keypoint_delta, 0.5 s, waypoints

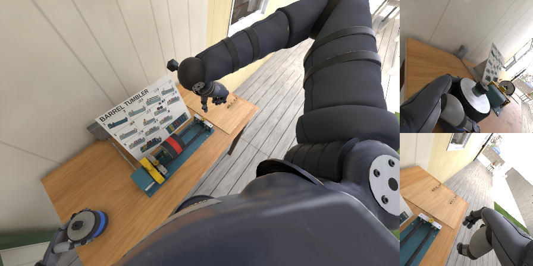R 43 391 369, 0 100 0, 67 0 74, 42, tips 15 18 124, 23 75 125, 6 75 125, -10 40 66, -22 39 60. L -451 651 -35, 82 26 51, 53 0 -85, 96, tips 13 9 124, 20 -105 124, 3 -103 126, -14 -103 121, -28 -99 105. Base. Camera 1554, 0 85 52, 100 0 0

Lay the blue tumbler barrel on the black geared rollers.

R501500500502500504496500497t500500500i500501501m500500500r500500499l500500499 L499386501494499511509499487t503470503i500515504m501512501r502509502l500501500
